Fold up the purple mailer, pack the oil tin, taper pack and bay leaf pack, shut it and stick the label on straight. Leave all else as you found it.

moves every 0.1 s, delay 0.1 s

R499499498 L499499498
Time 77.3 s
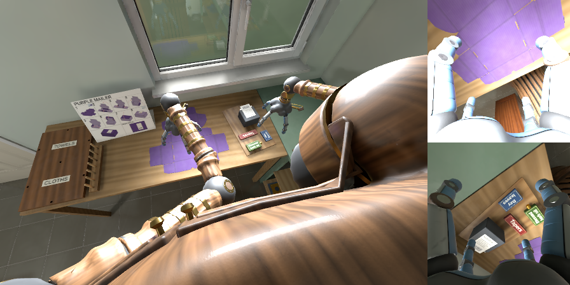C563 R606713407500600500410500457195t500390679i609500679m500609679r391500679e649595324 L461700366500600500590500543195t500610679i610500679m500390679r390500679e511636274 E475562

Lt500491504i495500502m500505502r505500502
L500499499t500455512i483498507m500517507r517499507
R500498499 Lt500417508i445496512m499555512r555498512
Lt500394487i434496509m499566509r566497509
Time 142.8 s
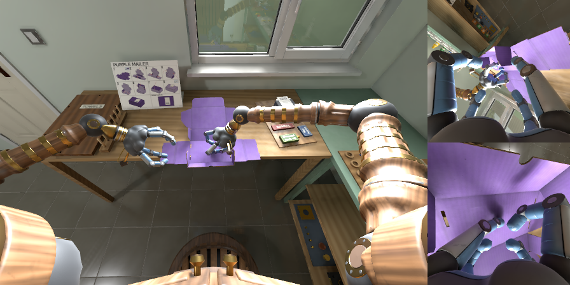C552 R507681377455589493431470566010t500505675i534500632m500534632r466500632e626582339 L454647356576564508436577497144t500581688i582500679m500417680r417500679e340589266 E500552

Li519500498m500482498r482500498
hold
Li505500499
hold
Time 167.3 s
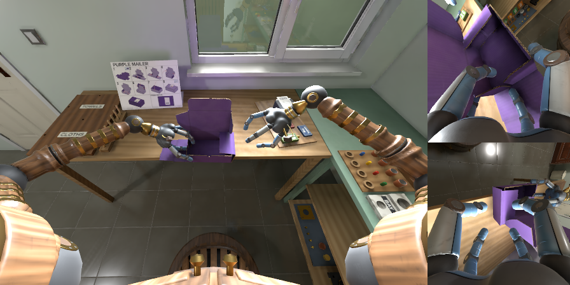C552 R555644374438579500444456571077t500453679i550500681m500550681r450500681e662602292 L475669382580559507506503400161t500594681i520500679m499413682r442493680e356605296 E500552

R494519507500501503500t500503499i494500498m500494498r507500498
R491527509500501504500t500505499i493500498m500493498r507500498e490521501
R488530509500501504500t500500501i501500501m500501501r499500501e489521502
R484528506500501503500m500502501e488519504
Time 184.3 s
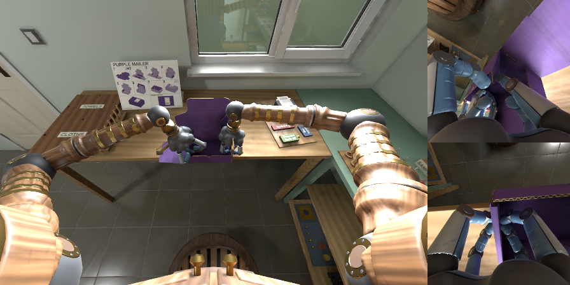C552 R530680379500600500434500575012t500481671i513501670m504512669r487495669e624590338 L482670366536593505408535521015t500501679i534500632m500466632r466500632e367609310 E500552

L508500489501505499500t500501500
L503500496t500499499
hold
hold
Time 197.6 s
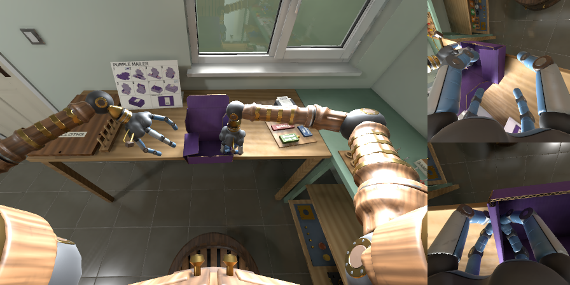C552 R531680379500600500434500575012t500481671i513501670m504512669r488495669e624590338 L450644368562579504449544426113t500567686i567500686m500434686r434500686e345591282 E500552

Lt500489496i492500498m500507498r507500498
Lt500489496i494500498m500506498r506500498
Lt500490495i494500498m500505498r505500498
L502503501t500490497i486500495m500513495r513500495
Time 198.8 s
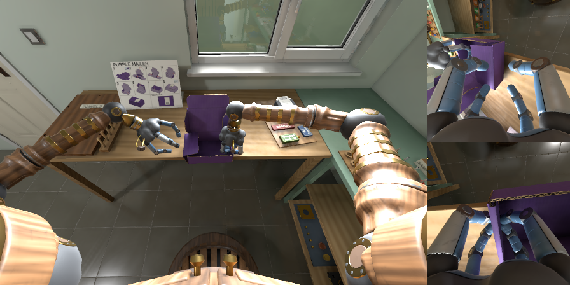C552 R531680379500600500434500575012t500481671i513501670m504512669r488495669e624590338 L457661375567574503451547427068t500544679i544500679m500456679r456500679e352605288 E500552

L520508500500499506500
L522502500500500511500e508478532
L523499501499500515500e511465543
L524498501499500517500
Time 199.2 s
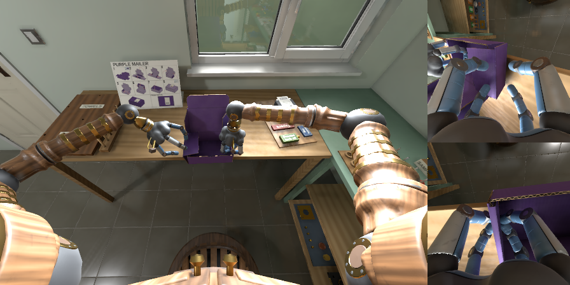C552 R531680379500600500434500575012t500481671i513501670m504512669r488495669e624590338 L466665376558582503446541426067t500544679i544500679m500457679r456500679e355597300 E500552

L524499501500500518500
L522500500500500518500
L519501500499500516500m499499501
L514501500499500511500i500501500
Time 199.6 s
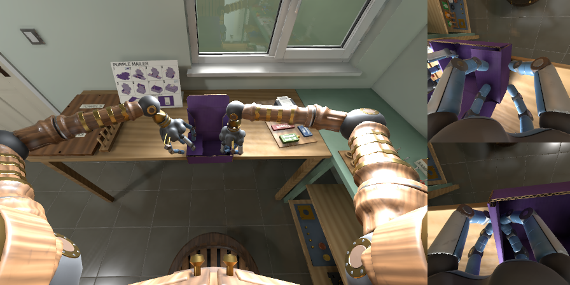C552 R530680379500600500434500575012t500481671i513501670m504512669r488495669e624590338 L475664376535594502437525426067t500544679i543500679m500457679r456500679e366583319 E500552

L506501500500500506500m500499501
hold
L501500499t500499499m500498500r501500500
Lm500498500
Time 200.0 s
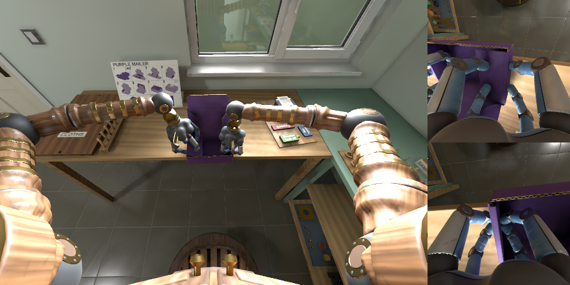C552 R530680379500600500434500575012t500481671i513501670m504512669r488495669e624590338 L477665376527596502436520426068t500544679i543500679m500457679r456500679e369581323 E500552

L501502499500500501500i495500500m500505500r505500500
L501505499499500504500m500505500r501500500
L502507499499500507500t500501500m500505500
L503509500499500508500i495500500m500506500e517491517
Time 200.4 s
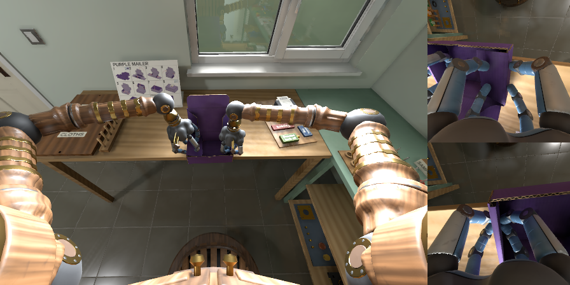C552 R530680379500600500434500575012t500481671i513501670m504512669r488495669e624590338 L477666376523597501435517426064t500544679i540500679m500460679r457501679e372580326 E500552

L502509499499500508500i495500500m500506500
L501509499500500508500i495500500m500505500r500499500
L501509499500500507500i495500500m499506500
L500509500499500506500t500496499i493500498m499507497r508499498
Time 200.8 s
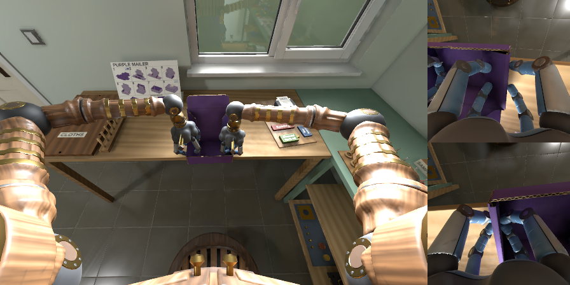C552 R530681379500600500434500575012t500481671i513501670m504512669r488495669e624590338 L477670376512599501434509426060t500545679i535500679m501465679r456501679e378577332 E500552

L499509500499500505500t500495499i494500497m499507497r509500497
L498508499499500504500i495500497
L498508498500500503500t500497499i496500498m500505498r506499498
L499509499500500503500t500495498i494500498m500507497r508499498
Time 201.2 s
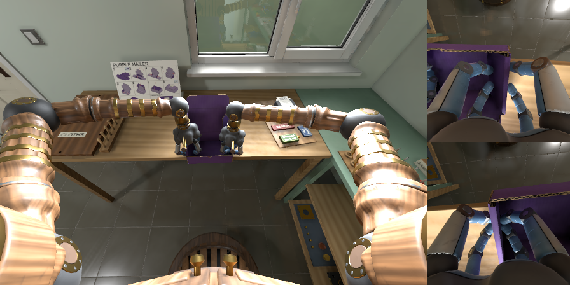C552 R530681379500600500434500575012t500481671i513501670m504512669r488495669e624590338 L476673376505600501433504426051t500541678i529500676m500471677r462501677e381577334 E500552

L499509499i494500498m500507497r508499498
L498508499499500502500t500495499i494500498m499507498r508499498
L498507499499500503500t500495499i494500498m499506498r508498498
L499506499t500495499i494500498m499507498r508499497
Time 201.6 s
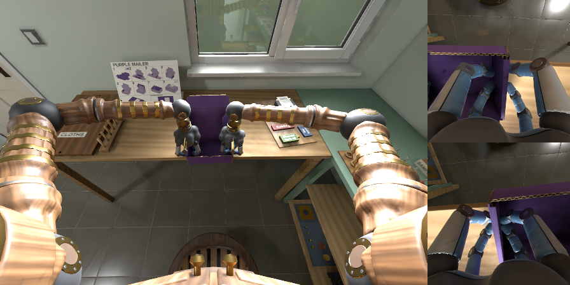C552 R530681379500600500434500575012t500481671i513501670m504512669r488495669e624590338 L475677376502600500433502426039t500535676i523499675m501477675r468501676e383578335 E500552

L498505499t500495499i493501497m498508497r509498497
L497504499500500501500i492502496m498509496
L496504499t500495498i491502496m498510495r510498496
L496504498t500495498i490502496m497510495r510498496
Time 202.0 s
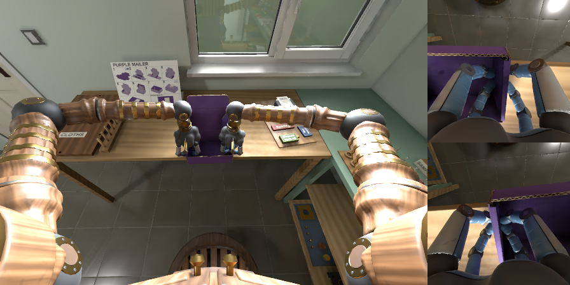C552 R530681379500600500434500575012t500481671i513501670m504512669r488495669e624590338 L475677377501600501433501425035t500533676i522498674m503478675r470502675e383578335 E500552

Lt500494497i489502495m497511494r511498495
Li488503494m497512494r511498495
Lt500494497m497513493r512498494
Lt500494497i487503493m497514493r513498494
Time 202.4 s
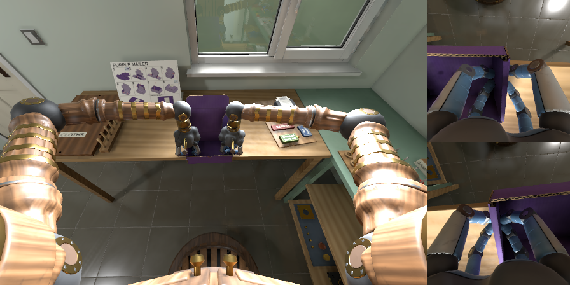C552 R530681379500600500434500575012t500481671i513501670m504512669r488495669e624590338 L475678376501600501433501426033t500531675i522497674m503478675r472502675e382578335 E500552

Lt500493497i486503492m497515492r514498493
Lt500493497i486503492m497515492r514498493
L498503499499500502500t500493497i486503492m497515492r514498493
L499503499499500503500t500493497m497514492r514498493e509495507
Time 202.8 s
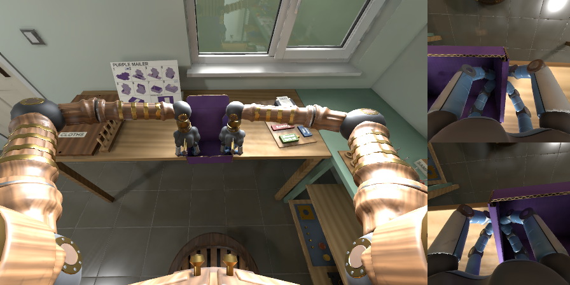C552 R530680379500600500434500575012t500481671i513501670m504512669r488495669e624590338 L474678376501600501433501425027t500529674i518497673m503482673r474502673e382578335 E500552

L500505498499501505500r514498493e512496509
L500506498500501506500t500493497i489502494m497512493r514498493
L500507499500500505500t500494496m497511493r514497492
L501508499499500505500t500494496i490502494m498511493r514497492
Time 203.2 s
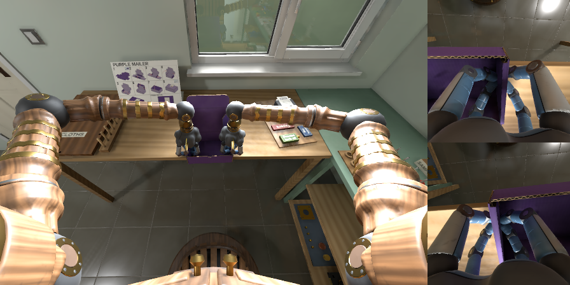C552 R530680379500600500434500575012t500481671i513501670m504512669r488495669e624590338 L474679377494600501433496426018t500525673i513498670m502487670r478503672e387576339 E500552

L502508498499500505500t500494497i489501493m498512492r513497493
L502507498499500505500t500491497i485500492m499515491r516497493
L502507498499500504500i485500492m499516491r516496493
Lt500490496i484500491m499517490r517495492
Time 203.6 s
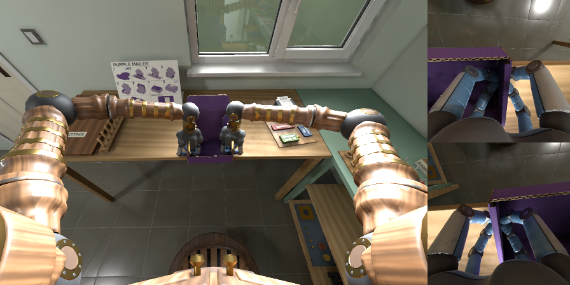C552 R530680379500600500434500575012t500481671i513501670m504512669r488495669e624590338 L474680377487599500434491426015t500523672i511500669m501489669r481504671e392576341 E500552

L501507498500500499500t500489495i483500489m499518489r519495489
L500506498500500495500t500488494i482500488m499518488r520495488
L499505498500500492500t500488493i481500487m499519486r520495487
L499504498500500491500t500487493i480500486m499520486r521495487
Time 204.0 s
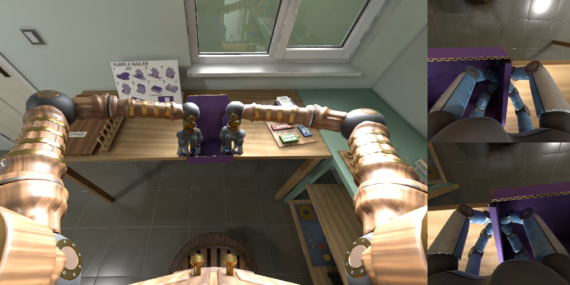C552 R530680379500600500434500575012t500481671i513501670m504512669r488495669e624590338 L474680377492600500433494426014t500523672i511500670m501490670r482505671e387577339 E500552

L500504498500500493500i479500485m499521485r521495486
L501504498500500496500t500488493
hold
hold
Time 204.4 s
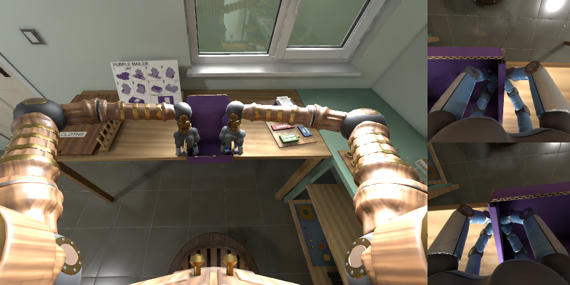C552 R530680379500600500434500575012t500481671i513501670m504512669r488495669e624590338 L474680377500600500433500426013t500522672i511499670m501489670r483505671e383579335 E500552

hold
L503505499500500505500e516497511
L504507499499500511500e528494519
L505509500499500513500e534496521
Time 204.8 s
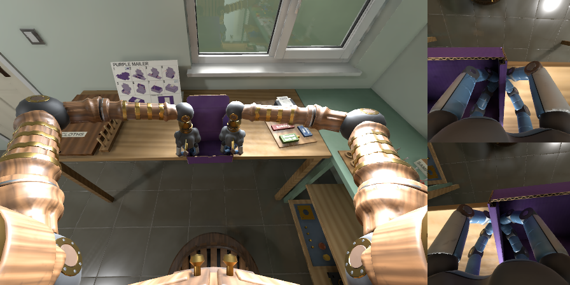C552 R530680379500600500434500575012t500481671i513501670m504512669r488495669e624590338 L474680377492600500433495426013t500522672i511499670m501490670r483506670e389577339 E500552

L505510500500500512500e531497518
L504509500500500507500
hold
L502509499500499501500
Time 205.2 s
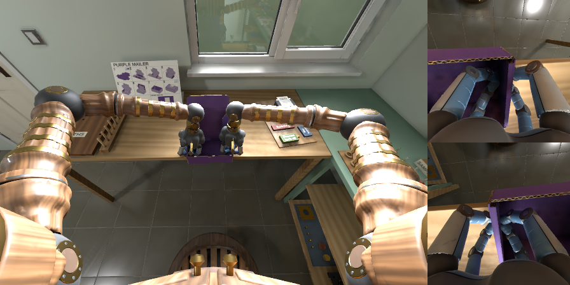C552 R530680380500600500434500575012t500481671i513501670m504512669r488495669e624590339 L474680377482598500433487427014t500524672i511500670m501490670r483507671e395575344 E500552

hold
hold
L501506499500500495500
L500504499500500490500
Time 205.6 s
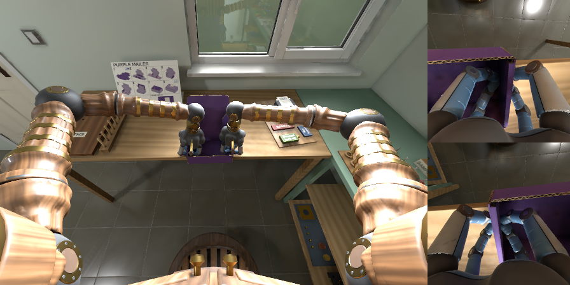C552 R530680379500600500434500575012t500481671i513501670m504512669r488495669e624590339 L474680377485599499433489427013t500523672i511500670m501490670r483507670e393575343 E500552

L499502499501499488500
L499500499501499489500
L501500500501499493500
L502500500m499521484r519494488
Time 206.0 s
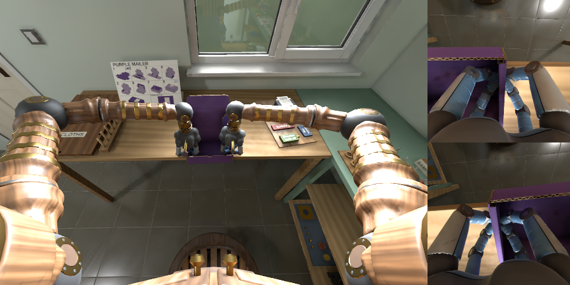C552 R530680379500600500434500575012t500481671i513501670m504512669r488495669e624590338 L474680377500600500433500426012t500522671i511500670m501490671r484506670e384579336 E500552

hold
L503500499500500500500
R500505498 Lr519495488
R499499498 L502495500
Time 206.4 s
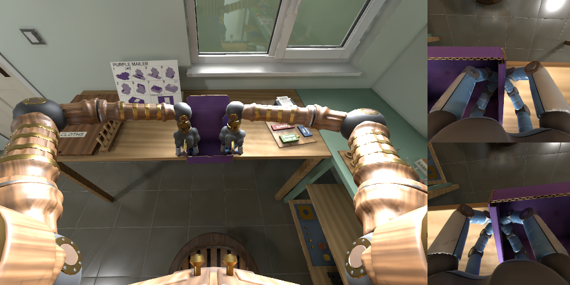C552 R530680379500600500434500575012t500481671i513501670m504512669r488495669e624590338 L474680377500600500433500426012t500522671i511500670m501490671r484506670e383579336 E500552

R499493499e499495502 L502490500
R497488501500501500500i479499485m496480486e497492504 L501489503500501500500
R495487504500503500500 L499490508500502500500
R490493512500505500500 L494494519500503499500e504496503
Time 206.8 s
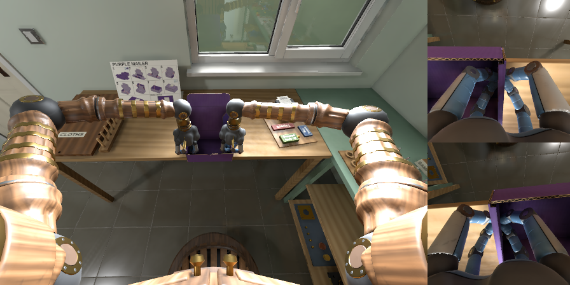C552 R530676380500600500435500576012t500481671i513501670m504512670r488495669e624587338 L473676379499600500431500427012t500522671i511500670m501490671r484506670e383576335 E500552

R486497519500506500500 L490498530500505499500r519495487e507497505
R485499522500506500500 L489500535500506500500
R485500522500506501500r516505488 L489500534500506500500
R488502516501505501500 L493501525501504500500
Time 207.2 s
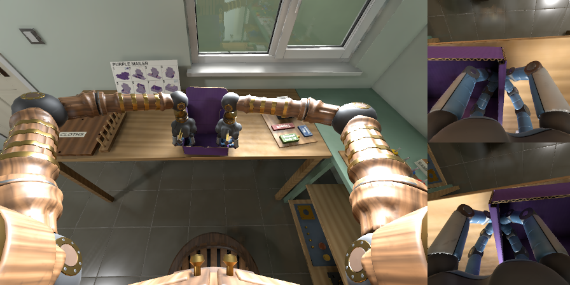C552 R524676389500600499442501581012t500481671i513501670m504512670r488495669e616588342 L468676393500600499425499434012t500522671i511500670m501490671r484506670e385576336 E500552

R493505508501504500500 L497504514501502500500
R496508503 L500508505501501500500
R498510500 L501510501e506506503
R498507499 L502507499
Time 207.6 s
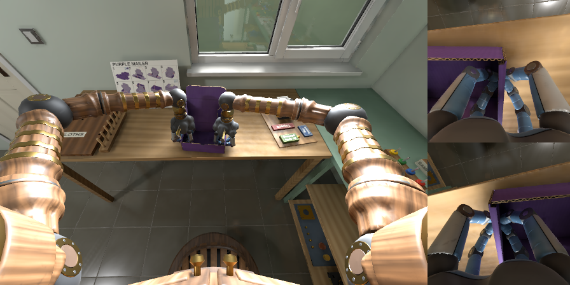C552 R523680391500600499444501583012t500481671i513501670m504512670r488495669e613591343 L466680397500600500424499435012t500522672i511500670m501490671r484506670e387578337 E500552

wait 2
Rt500509495i484499490m497485490r512504492 Lt500491495i484500489m499516488r514496491
Rt500503498i494500497m499495497r504501497 Lt500497498i494500496m500506496r505499497
Rt500499500i501500500m500501500r499500500 Lt500501500i501500500m500499500r499500500
Rt500499500i501500500m500501500r499500500 Lt500501500i501500500m500499500
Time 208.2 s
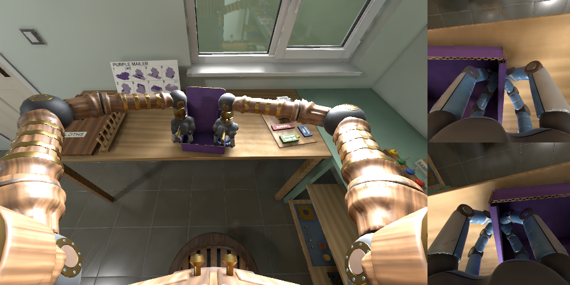C552 R523680392500600500444500583014t500480672i514501671m504513670r487494669e613591343 L467680397500600500424500435015t500523672i512500671m501489671r484507670e387578338 E500552

Rt500498500i502500500m500501500r498501500 Lt500501500i501500500m500498500r498499500
R499501499t500498500i502500500m500502500r498501500 Lt500502500i502500500m500498500r498499500
Rt500492502i509500502m499509502r490502503 Lt500508502i509500502m500491502r491498503
Rt500485505i515500505m497520506r481504507 Lt500514505i518500505m499481505r484496506
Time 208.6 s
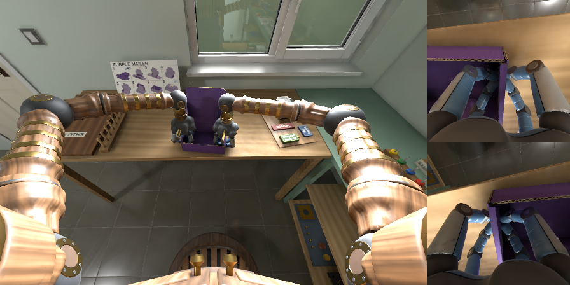C552 R523681392500600500444500583022t500476672i518501671m504517671r483495670e613591343 L467680397500600500424500435023t500527672i516500671m501485672r480507671e387578337 E500552

Rt500481507i517499506m496525508r480504508 Lt500518506i519500506m499480506r480494508
Rt500490505i515499506m497516506r486503506 Lt500509504i515500505m499484504r487495505
Rt500498502r493502503 Lt500502502i510500503m500491503r494497503
Ri506500502m499505502 Lt500497501i508501503m500494502
